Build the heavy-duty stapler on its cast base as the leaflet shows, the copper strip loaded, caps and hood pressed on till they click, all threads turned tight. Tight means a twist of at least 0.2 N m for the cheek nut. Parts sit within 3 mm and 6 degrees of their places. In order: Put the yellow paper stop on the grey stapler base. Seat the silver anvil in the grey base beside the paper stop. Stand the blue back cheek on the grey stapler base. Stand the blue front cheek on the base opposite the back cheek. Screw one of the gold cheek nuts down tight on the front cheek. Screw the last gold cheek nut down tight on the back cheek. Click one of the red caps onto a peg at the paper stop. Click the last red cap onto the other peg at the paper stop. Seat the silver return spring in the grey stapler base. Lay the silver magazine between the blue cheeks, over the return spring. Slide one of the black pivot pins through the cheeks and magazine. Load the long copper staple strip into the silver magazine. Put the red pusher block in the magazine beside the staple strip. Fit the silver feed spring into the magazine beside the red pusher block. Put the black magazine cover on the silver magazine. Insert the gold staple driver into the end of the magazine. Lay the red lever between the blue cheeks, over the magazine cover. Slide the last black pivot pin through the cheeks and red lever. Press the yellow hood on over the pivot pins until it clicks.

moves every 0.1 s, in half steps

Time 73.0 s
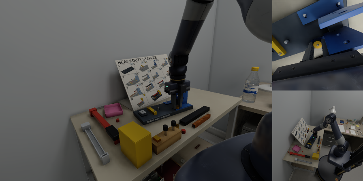C517 R544569392500600501595500533024e551440346

R500500498500558500500
R500500498500594500500
R500500498500608500500
R500500498500612502500
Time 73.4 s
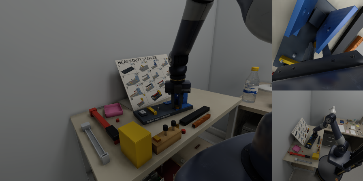C517 R544569392500600501594500465024e551440346

R500498498500612502500
R500498498500610502500
R500498498500610502500
R500498498500604500500
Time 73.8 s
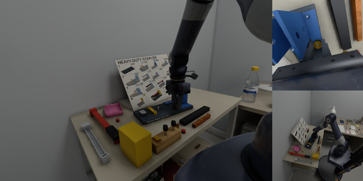C517 R545569392500600501546500411024e551440346

R498498500500576500500
R498498500500538500510
R498498500500478500507
R500498498500426500500
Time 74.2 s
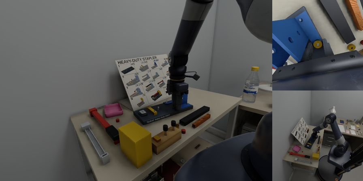C517 R544569392500600501530500405031e551440346

R502500498500404500500
R502500498500400500500
R500498500500400500500
R500498500500402500500
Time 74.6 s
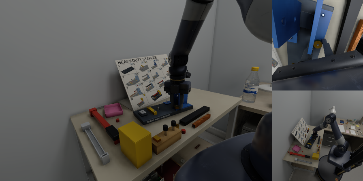C517 R544569392500600501582500442031e551440346

R500498498500400500500
R500500498500400500500
R502500498500400500500
R502500498500410500469
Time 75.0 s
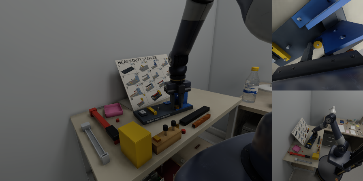C517 R544569392500600501597500523030e551440346

R500498498
R500498500500508500500
R500498500500558500500
R500498500500594500500
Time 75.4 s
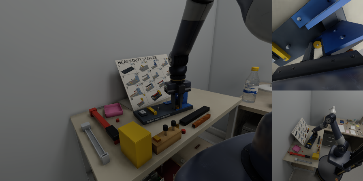C517 R544570392500600501600500506023e551440346

R500498500500608500500
R500498500500610500500
R500498500500610500500
R500498498500496500500
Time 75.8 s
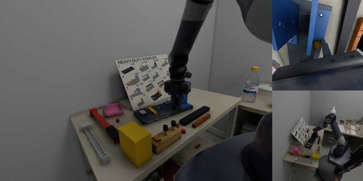C517 R544569392500600500579500438024e551440346

hold
hold
hold
hold
R500500500500500500510
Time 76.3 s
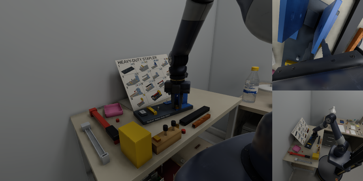C517 R544569392500600500591500458023e551440346

R500500500500500500508
hold
hold
R502498498
R501478494
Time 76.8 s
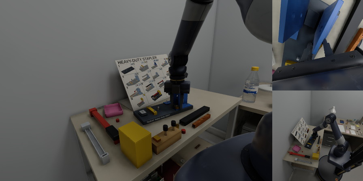C517 R544570392500600500591500458031e551440346

R498452488500500500507
R484456453
R472480409
R464498384
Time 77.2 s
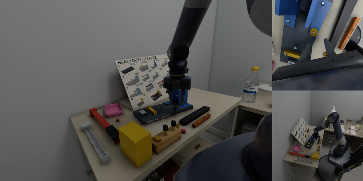C517 R541562382500600500591500458038e549433337

R464508382
R472524411
R487538452
R495534479
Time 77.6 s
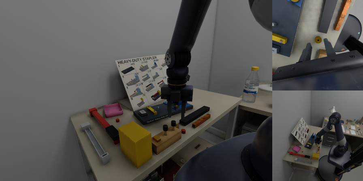C517 R535567363501600501591500458038e544431333

R499514494
hold
hold
hold
R502516500
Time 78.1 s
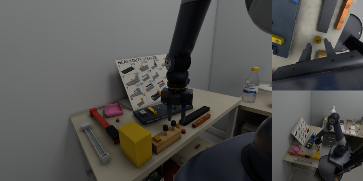C517 R535569362500600500591500458038e543432334

R502530500500502500500
R502532500
R500526498
R500514498
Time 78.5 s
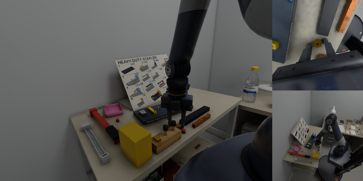C517 R535576362500600500590500457038e542436340

R500504500502500502462
hold
R502500498500500500500
hold
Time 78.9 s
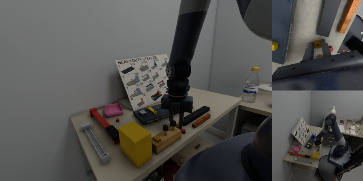C517 R535577362500600501590501457024e542437340

hold
hold
R500496500
R501476504
R502456514500504500500
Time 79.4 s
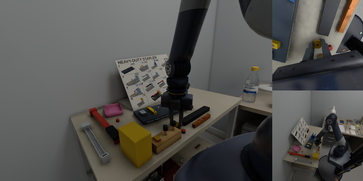C517 R535573363500600501590500457023e542435339

R502448545500510500500
R503450577500518500500
R504458598500522500500
R505466606500524500500
